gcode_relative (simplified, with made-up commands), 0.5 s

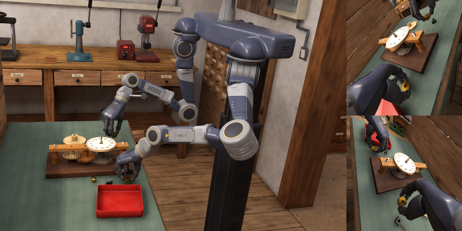R 395 -193 85, 0 0 -100, 86 51 0, 20, tips 14 29 124, 25 64 126, 6 64 125, -10 42 56, -22 42 51. L 430 84 37, 0 0 -100, -68 73 0, 21, tips 14 -29 124, 24 -63 125, 6 -65 125, -10 -43 56, -22 -42 51. Base. Camera 870 1187 777, -44 -81 -38, -89 45 9

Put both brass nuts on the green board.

T1 G91 G1 X-10.3 Y-3.0 Z-47.3 A0.1 B0.1 C-1.7 S5.3
T1 M100 (thumb) 0.5 -2.5 0.8
T1 M100 (index) -0.4 0.4 -0.4
T1 M100 (middle) 0.5 1.2 0.5
T1 M100 (ring) 0.4 1.1 -0.7
T2 G91 G1 X-0.1 Y-0.1 Z-6.1 A0.2 B-0.3 C-0.6 S26.2
T2 M100 (thumb) -0.1 16.6 3.6
T2 M100 (index) 1.5 -7.9 1.6
T2 M100 (middle) 0.5 -10.9 3.0
